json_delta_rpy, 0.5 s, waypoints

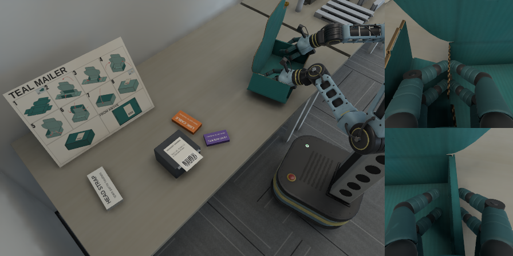R 436 -140 792, 72 1 -69, 3 -100 1, 25, tips 19 -21 131, 19 20 131, -19 20 131, -19 -19 130. L 431 103 806, 83 0 -56, 1 -100 0, 0, tips 18 6 131, 19 -6 129, -19 -7 130, -19 6 129. Base. Camera 220 946 1619, 33 -48 -81, -83 -56 -1

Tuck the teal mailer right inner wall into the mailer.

{"right": {"position": {"x": 0.5, "y": -0.3, "z": 1.6}, "rotation": {"roll": 0.4, "pitch": -0.4, "yaw": 0.7}, "grip": 0.17, "thumb": {"thumb_x": 0.0, "thumb_y": 3.0, "thumb_z": 0.2}, "index": {"index_x": 0.0, "index_y": -2.6, "index_z": 0.3}, "middle": {"middle_x": 0.0, "middle_y": -3.2, "middle_z": 0.5}, "ring": {"ring_x": 0.0, "ring_y": 3.1, "ring_z": 0.6}}, "left": {"position": {"x": 1.4, "y": 1.9, "z": -3.5}, "rotation": {"roll": 0.1, "pitch": 0.7, "yaw": 0.3}, "thumb": {"thumb_x": -0.6, "thumb_y": -20.1, "thumb_z": -10.3}, "index": {"index_x": 1.0, "index_y": 31.0, "index_z": -22.0}, "middle": {"middle_x": 1.0, "middle_y": 30.2, "middle_z": -21.1}, "ring": {"ring_x": 0.0, "ring_y": -31.9, "ring_z": -24.9}}}
